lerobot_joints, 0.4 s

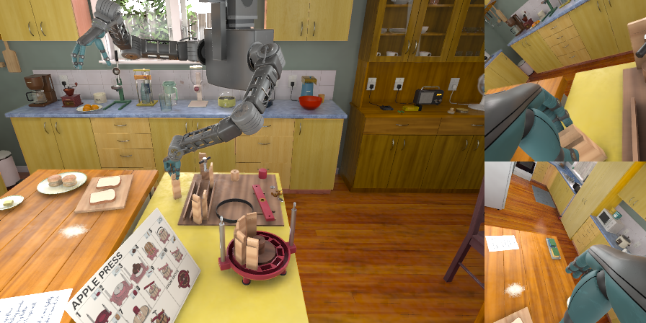R joints 92 43 -63 97 -115 94 -133, 602 -198 1525, 0 0 -100, 100 0 0, 96, tips 15 -12 123, 21 106 124, 4 106 125, -13 107 122. L joints 54 21 -99 82 85 -37 -47, 384 -55 991, 0 1 -100, 17 99 1, 31, tips 15 -24 124, 24 -69 126, 6 -70 125, -10 -40 66. Torso joints 738. Base. Camera 1124 1054 1692, -67 -60 -44, -67 74 0
{"right_j1.pos": 91.7, "right_j2.pos": 43.0, "right_j3.pos": -62.9, "right_j4.pos": 96.6, "right_j5.pos": -114.7, "right_j6.pos": 94.0, "right_j7.pos": -133.4, "right_grip.pos": 100, "right_thumb_x.pos": 14.9, "right_thumb_y.pos": -12.0, "right_thumb_z.pos": 123.1, "right_index_x.pos": 21.1, "right_index_y.pos": 105.6, "right_index_z.pos": 124.2, "right_middle_x.pos": 3.9, "right_middle_y.pos": 106.3, "right_middle_z.pos": 125.3, "right_ring_x.pos": -12.5, "right_ring_y.pos": 106.7, "right_ring_z.pos": 121.6, "left_j1.pos": 54.0, "left_j2.pos": 20.7, "left_j3.pos": -98.8, "left_j4.pos": 82.2, "left_j5.pos": 85.3, "left_j6.pos": -36.7, "left_j7.pos": -46.9, "left_grip.pos": 32, "left_thumb_x.pos": 14.8, "left_thumb_y.pos": -23.8, "left_thumb_z.pos": 124.4, "left_index_x.pos": 23.8, "left_index_y.pos": -69.3, "left_index_z.pos": 125.8, "left_middle_x.pos": 6.1, "left_middle_y.pos": -69.9, "left_middle_z.pos": 125.4, "left_ring_x.pos": -9.9, "left_ring_y.pos": -40.2, "left_ring_z.pos": 65.7, "t1.pos": 738.4, "forward.pos": 0.0, "left.pos": 0.0, "turn_left.pos": 0.0}

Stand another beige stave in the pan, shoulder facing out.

{"right_j1.pos": 91.7, "right_j2.pos": 43.0, "right_j3.pos": -62.9, "right_j4.pos": 96.7, "right_j5.pos": -114.7, "right_j6.pos": 94.0, "right_j7.pos": -133.4, "right_grip.pos": 100, "right_thumb_x.pos": 14.9, "right_thumb_y.pos": -12.0, "right_thumb_z.pos": 123.1, "right_index_x.pos": 21.1, "right_index_y.pos": 105.6, "right_index_z.pos": 124.2, "right_middle_x.pos": 3.9, "right_middle_y.pos": 106.3, "right_middle_z.pos": 125.3, "right_ring_x.pos": -12.6, "right_ring_y.pos": 106.7, "right_ring_z.pos": 121.6, "left_j1.pos": 52.1, "left_j2.pos": 19.6, "left_j3.pos": -98.6, "left_j4.pos": 79.2, "left_j5.pos": 85.7, "left_j6.pos": -35.7, "left_j7.pos": -49.0, "left_grip.pos": 32, "left_thumb_x.pos": 14.5, "left_thumb_y.pos": -23.4, "left_thumb_z.pos": 124.4, "left_index_x.pos": 23.8, "left_index_y.pos": -69.3, "left_index_z.pos": 125.8, "left_middle_x.pos": 6.1, "left_middle_y.pos": -70.0, "left_middle_z.pos": 125.4, "left_ring_x.pos": -9.9, "left_ring_y.pos": -40.2, "left_ring_z.pos": 65.8, "t1.pos": 738.4, "forward.pos": 0.0, "left.pos": 0.0, "turn_left.pos": 0.0}
